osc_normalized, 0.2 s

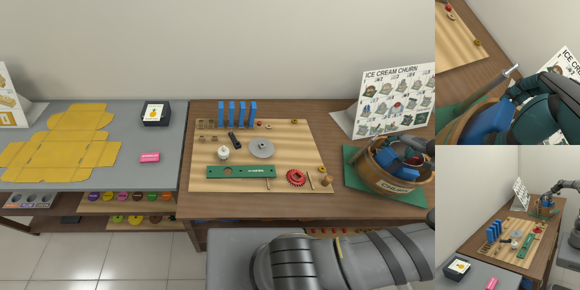R 395 -433 1007, 12 1 -99, 98 17 12, 43, tips 13 11 105, 21 66 105, 5 66 105. Base. Head 0 52. Camera 14 157 1542, 62 0 -79, 0 -100 0

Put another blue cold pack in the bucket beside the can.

[0.003, 0.001, -0.032, 0.000, 0.000, 0.000, 0.31, 0.000, 0.000, 0.000, 0.000, 0.000, 0.000, 0.000, 0.000, 0.000, 0.000, 0.000, 0.000, 0.000, 0.000]
